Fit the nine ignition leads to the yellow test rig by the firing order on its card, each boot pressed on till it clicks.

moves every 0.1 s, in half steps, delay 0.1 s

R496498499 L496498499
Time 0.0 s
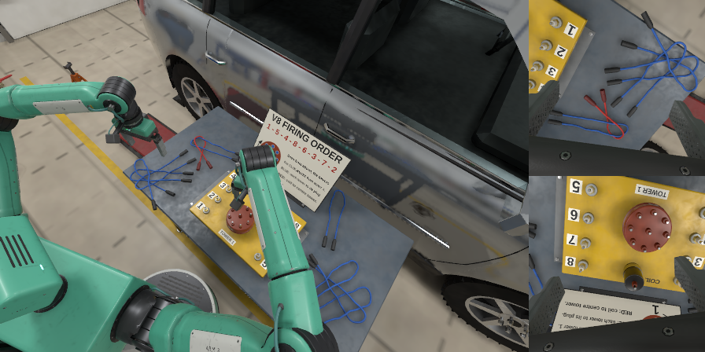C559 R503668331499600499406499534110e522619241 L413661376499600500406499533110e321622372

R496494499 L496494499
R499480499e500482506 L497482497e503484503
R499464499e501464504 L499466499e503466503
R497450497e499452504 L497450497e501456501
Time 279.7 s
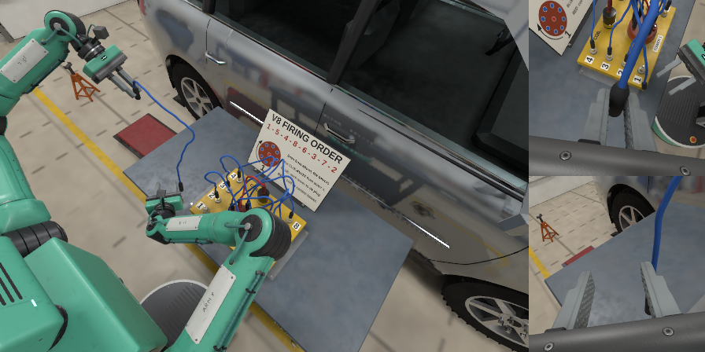C559 R420697363477531592597500524046e507626292 L408630405561575475457505410015e307631371

hold
hold
hold
hold
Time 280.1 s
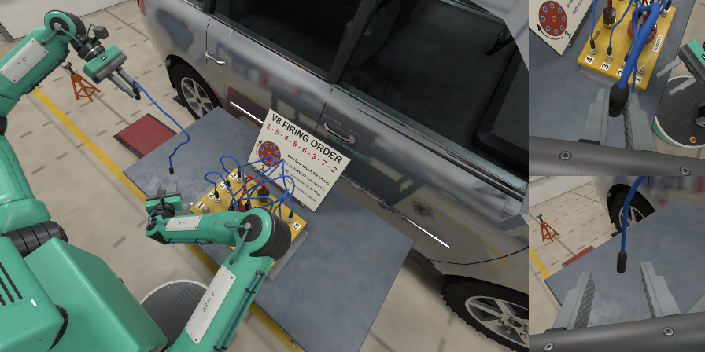C559 R420697363477531592597500524046e507626292 L408630405561575475457505410015e307631371

hold
hold
hold
hold
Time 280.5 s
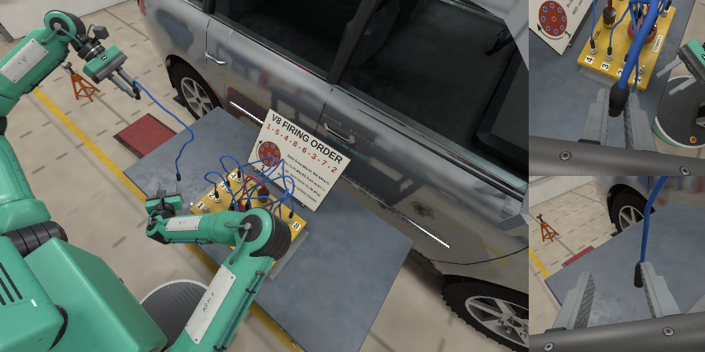C559 R420697363477531592597500524046e507626292 L408630405561575475457505410015e307631371

hold
hold
hold
hold
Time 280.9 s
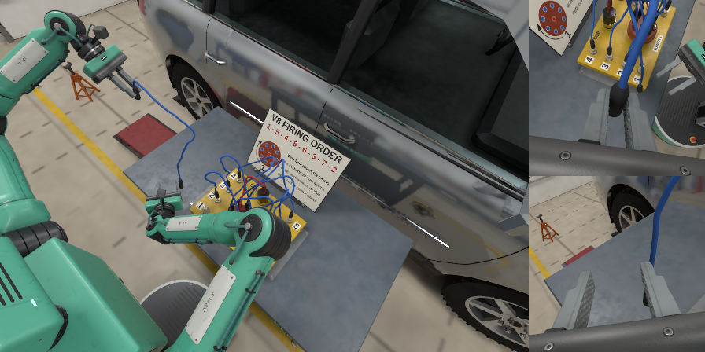C559 R420697363477531592597500524046e507626292 L408630405561575475457505410015e307631371

hold
hold
hold
hold
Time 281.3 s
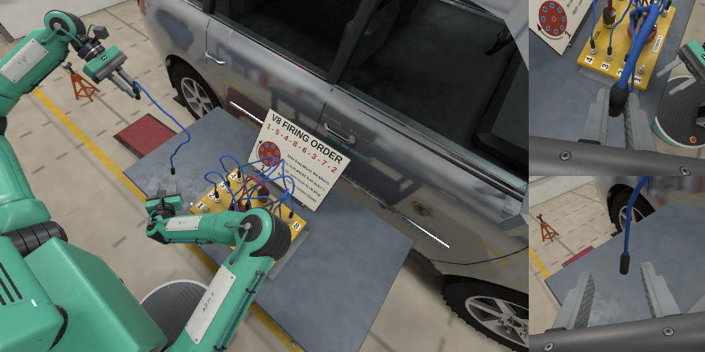C559 R420697363477531592597500524046e507626292 L408630405561575475457505410015e307631371

hold
hold
hold
hold
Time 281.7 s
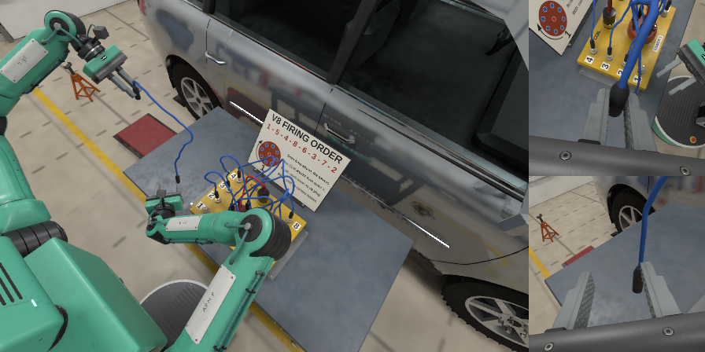C559 R420697363477531592597500524046e507626292 L408630405561575475457505410015e307631371

hold
hold
hold
hold
